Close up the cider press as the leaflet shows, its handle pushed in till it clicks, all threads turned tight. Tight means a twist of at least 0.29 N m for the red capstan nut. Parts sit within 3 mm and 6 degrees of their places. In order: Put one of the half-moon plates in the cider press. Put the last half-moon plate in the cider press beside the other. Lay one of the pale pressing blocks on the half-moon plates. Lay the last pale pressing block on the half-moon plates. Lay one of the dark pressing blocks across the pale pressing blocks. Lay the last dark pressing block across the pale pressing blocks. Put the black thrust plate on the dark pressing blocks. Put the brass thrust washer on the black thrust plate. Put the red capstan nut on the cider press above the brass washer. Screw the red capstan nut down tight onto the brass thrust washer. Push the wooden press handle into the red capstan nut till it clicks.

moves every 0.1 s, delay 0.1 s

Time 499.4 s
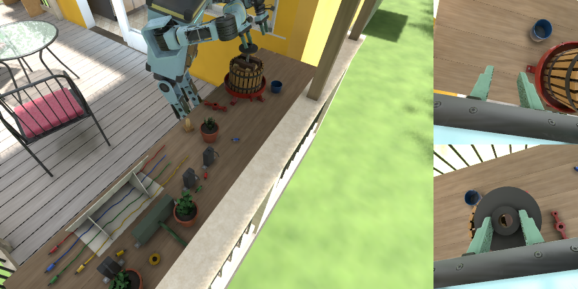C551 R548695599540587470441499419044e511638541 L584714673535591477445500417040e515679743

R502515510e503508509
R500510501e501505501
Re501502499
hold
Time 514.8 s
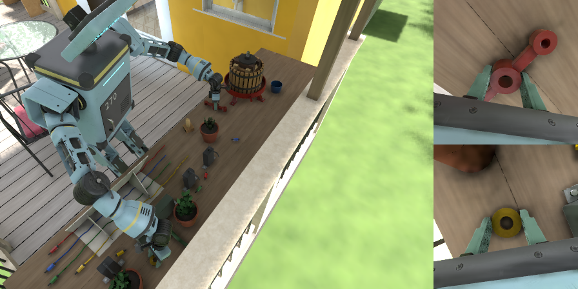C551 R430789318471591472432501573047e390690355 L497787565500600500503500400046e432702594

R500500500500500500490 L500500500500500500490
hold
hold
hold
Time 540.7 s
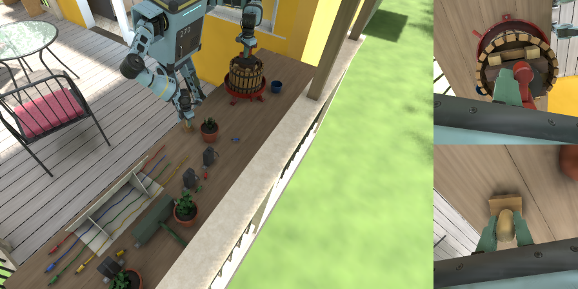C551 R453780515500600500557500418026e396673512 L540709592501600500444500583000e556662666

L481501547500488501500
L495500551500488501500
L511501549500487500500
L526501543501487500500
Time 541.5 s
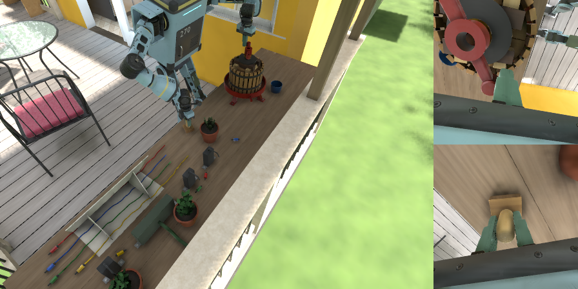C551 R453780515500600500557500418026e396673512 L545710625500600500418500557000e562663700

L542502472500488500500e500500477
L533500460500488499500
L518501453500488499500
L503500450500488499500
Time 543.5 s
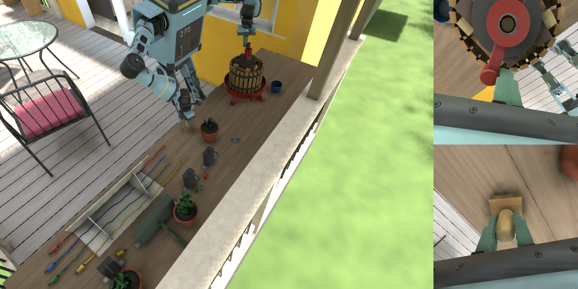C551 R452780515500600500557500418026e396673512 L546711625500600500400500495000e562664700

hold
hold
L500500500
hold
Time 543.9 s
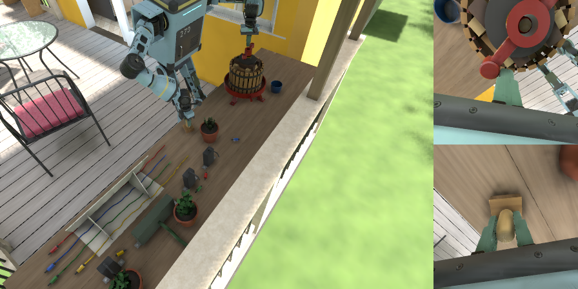C551 R452780515500600500557500418026e396673512 L549711626500600500400500495000e562664701

L511500495
L531501487
L540501475
L536501464
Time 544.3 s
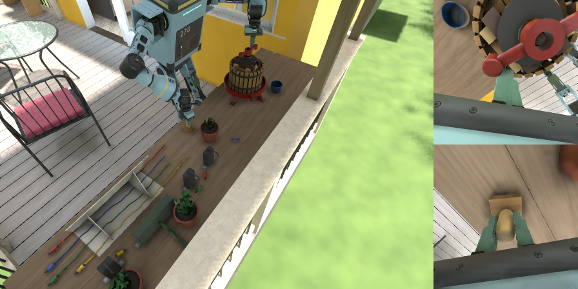C551 R452780515500600500557500418026e396673512 L557711622500600500400500495000e562664700

L522500455
L507500450
L491500450
L476501455
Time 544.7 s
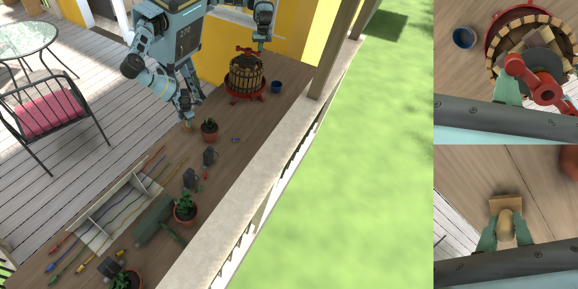C551 R453780515500600500557500418026e396673512 L564711600500600500400500495000e559664676

L464501466
L454501478
L450501494
L450501510e501499502
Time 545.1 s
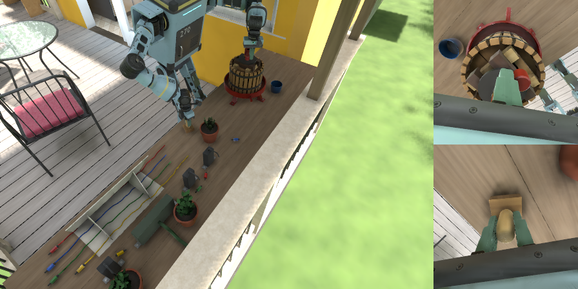C551 R453780515500600500557500418026e396673512 L548711590501600500400501495000e556664666

L457500525
L466500537
L480501546
L496501551
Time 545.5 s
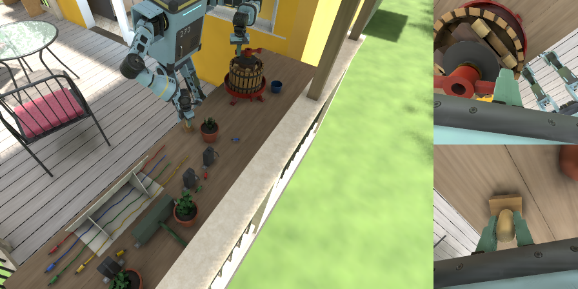C551 R453780515500600500557500418026e396673512 L530712604501600499400501495000e559665676

L510501548
L521501541
L527500530
L529500520
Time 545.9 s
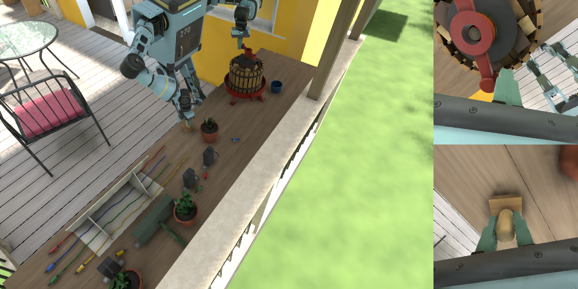C551 R453780515500600500557500418026e396673512 L538712622500600499400500495000e562666695

L527501512
L524501506
L520500502
L515500500
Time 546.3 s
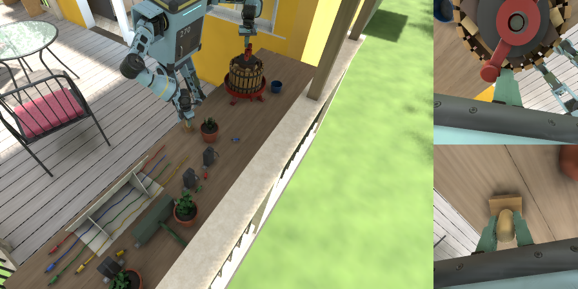C551 R453780515500600500557500418026e396673512 L547712626500600500400500495000e562666701

L511500499
L509500498
L508500498
L506500498
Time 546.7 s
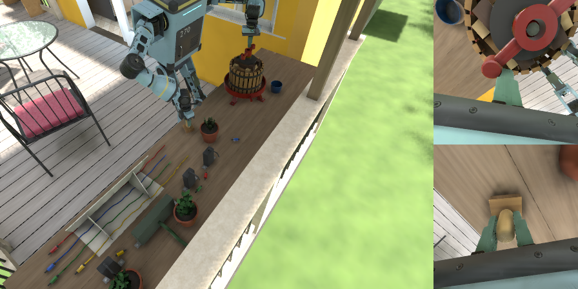C551 R452780515500600500557500418026e396673512 L552712625500600500400500495000e561666701

L505500499
hold
hold
R500490500 L500491501
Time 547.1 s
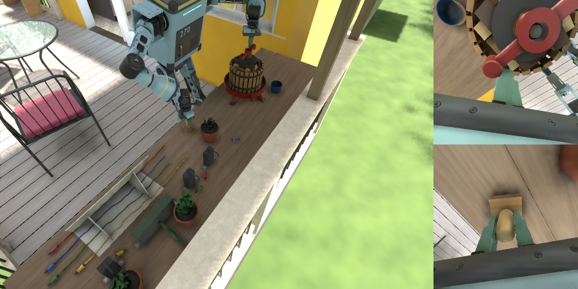C551 R452780515501600500557500418026e396673512 L552712625500600500400500495000e561666701

R501479500 L497482503
R505470503 L495475506
R509466509 L497476512499500500500
R518463516 L510482523495500500500e497491532
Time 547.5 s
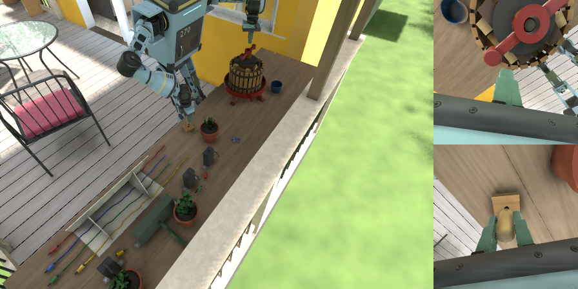C551 R454770516500600500557500418026e392670512 L551704627500600500400500495000e562663702

R526462523500501501500 L524491533492499500540
R531463528500502501500e524488496 L531498538491499500500
R533464529500502500500e528487497 L533502538490499499500
R533466529500502500500e531488498 L533504536490499499500
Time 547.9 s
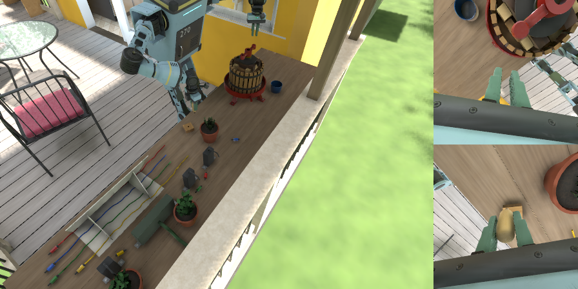C551 R468751528500600500555500417026e400664511 L563701644501599486400500494029e556662727

R532468529500502500500e534488499 L532506535490499500500
R533469529500502500500e536488500 L533507535490500500500
R534468529500502500500e538487503 L534507535489500499500
R534467530500502500500e539485506 L533509535489499499500
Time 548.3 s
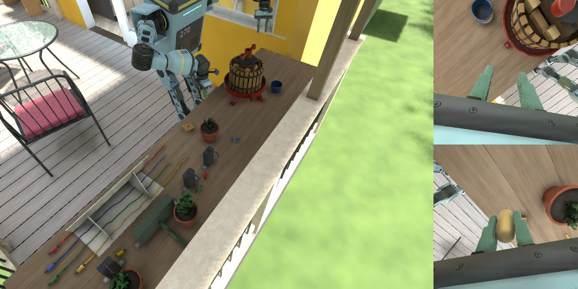C551 R480739539500600500553500415026e411660510 L576703657502596473400500493040e549663741

R534468530501502500500e539485508 L532510534490499499500
R534470530501503500500e540485510 L530514531492499499500
R533470529 L526517527494499499500
R534468529500502500500 L518517519496499500500
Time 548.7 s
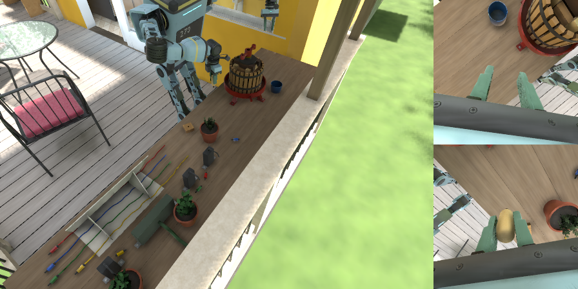C551 R495725553500600500549500413026e429653514 L589709672504591460400500492040e540663753

R534468529500502500500 L509514511
R534469529500502500500 L503509504
R534470530500502500500
R534470530500502500500
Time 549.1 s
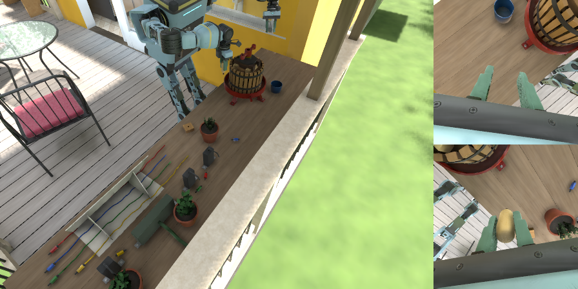C551 R510711566500600500547500412026e445647522 L593714676504590457400500491040e538664756

R534470530500502500500e533483529
R535471530500502500500e532483532
R535472531500502499500
R535477531500502499500
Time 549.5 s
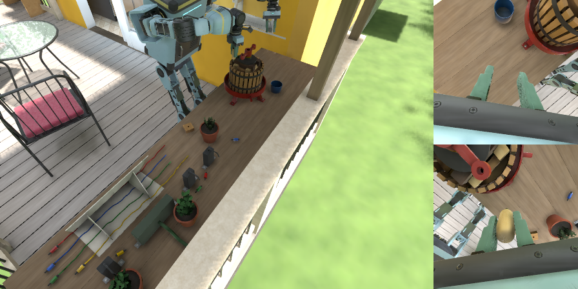C551 R526698579500600500544500410026e460639535 L593714676504590458400500491040e538663756

R533481528
R524495520
R513506511500500500500
R505507504
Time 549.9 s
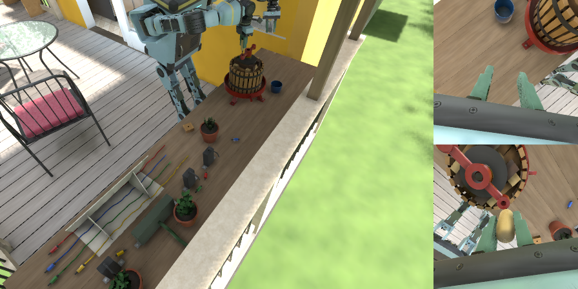C551 R538693590500600500542500409026e473638550 L593714676504591458400500491040e538664755

hold
hold
hold
R499507501500500499500
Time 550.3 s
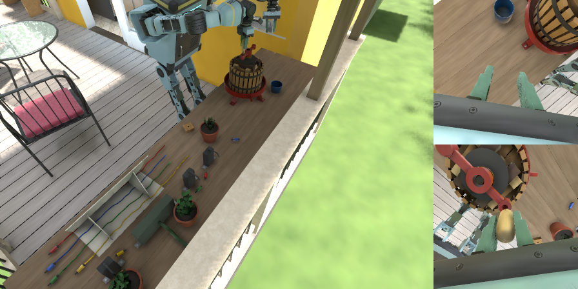C551 R539694591500600500542500409026e473638551 L593714676504590458400500491040e538664755

R498514502
R499514501500500499500
R500511501
R499511500
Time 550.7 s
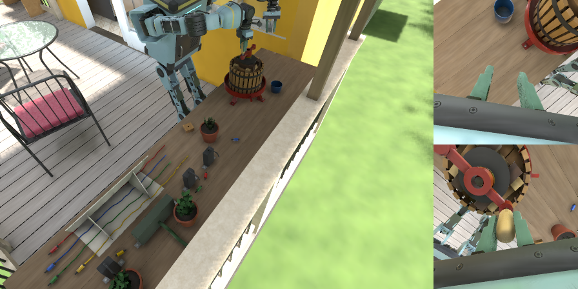C551 R538699591502600500542499409026e473641549 L593714676504590458400500491040e538664755

R500510500
R500506500
hold
R500504500
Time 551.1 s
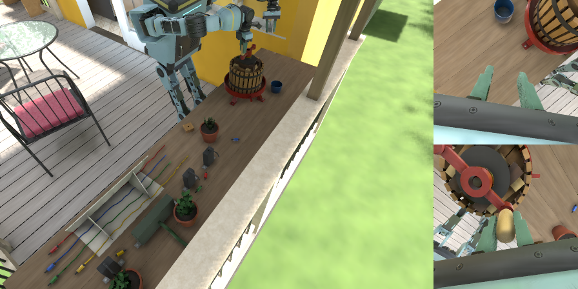C551 R538701591502600500542499409026e473642549 L593713676504590458400500491040e538663755

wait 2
R500505500
R500507500
R500508500
R499510500500500500500
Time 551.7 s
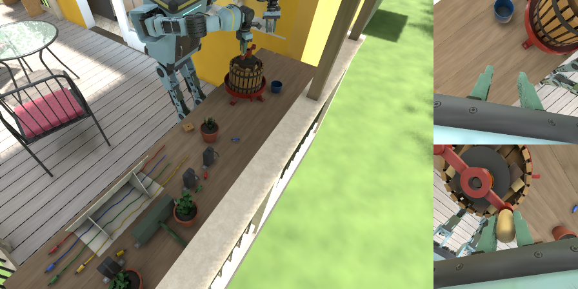C551 R539701591502600500542499409026e473642549 L593714676504591458400500491040e538664755

hold
hold
R498507500
R498504500
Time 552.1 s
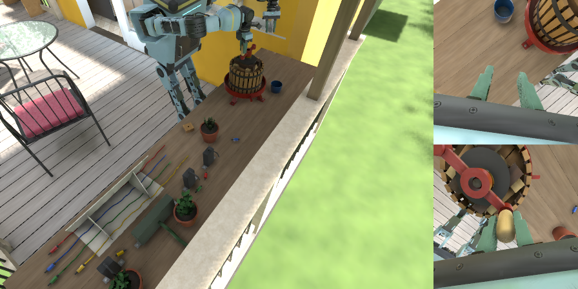C551 R539701591503600500542499409026e473642549 L592714676504591458400500491040e538664755

hold
hold
hold
hold
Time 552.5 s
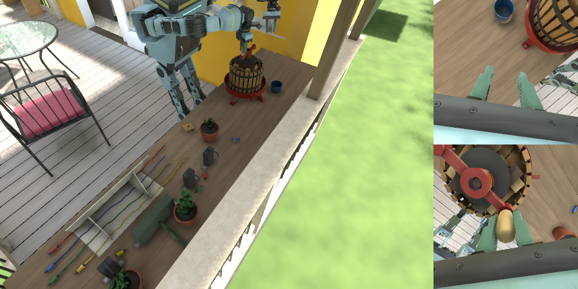C551 R539701591503600500542499409026e473642549 L593714676504590458400500491040e538664755

R498501500
R498498500
hold
hold
hold
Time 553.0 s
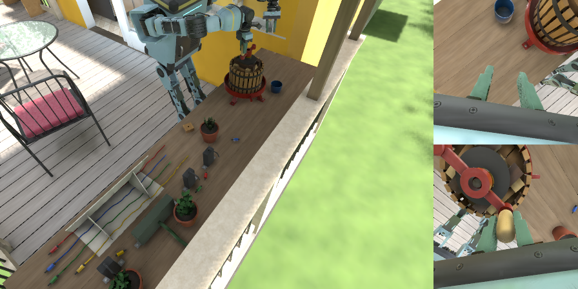C551 R539701591502600500542499409026e473642549 L593714676504590458400500491040e538664755

hold
R499499500
R500500500500500500527
hold
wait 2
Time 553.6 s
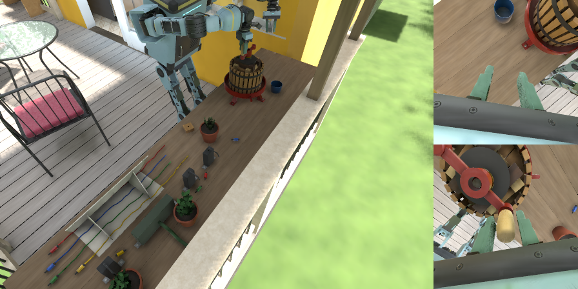C551 R538701591502600500542499409042e473642549 L593713676504590458400500491040e538663755

R500498500
R500489500
R499476500
R499462499500500499500
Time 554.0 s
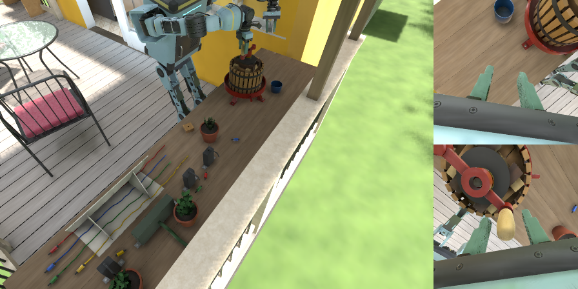C551 R539699591502600500542499409053e473641549 L593714676504591458400500491040e538664755

R496455496500500497500
R485462486500500494500
R472474475500500490500e462482465
R464486468500500488500e452488457
